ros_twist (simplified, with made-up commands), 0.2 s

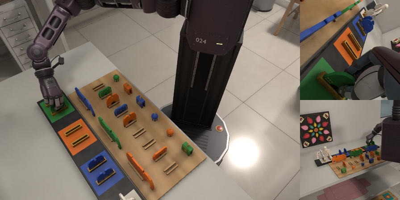R 395 -502 840, 25 -11 -96, 56 82 6, 4, tips 12 28 104, 20 45 105, 5 45 105, -9 36 47, -18 35 43. Base. Camera 791 -8 1536, -59 -19 -79, -29 96 -1

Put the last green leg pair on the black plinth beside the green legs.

twist: {linear: {x: 0.000, y: -0.001, z: 0.068}, angular: {x: 0.00, y: 0.00, z: 0.00}}
gripper: {position: 0.012}
thumb: {thumb_x: -0.001, thumb_y: -0.026, thumb_z: 0.000}
index: {index_x: 0.003, index_y: 0.023, index_z: -0.001}
middle: {middle_x: 0.000, middle_y: 0.023, middle_z: -0.001}
ring: {ring_x: 0.000, ring_y: 0.000, ring_z: 0.000}
little: {little_x: 0.000, little_y: 0.000, little_z: 0.000}
cmd_vel: {linear: {x: 0.000, y: 0.000}, angular: {z: 0.00}}
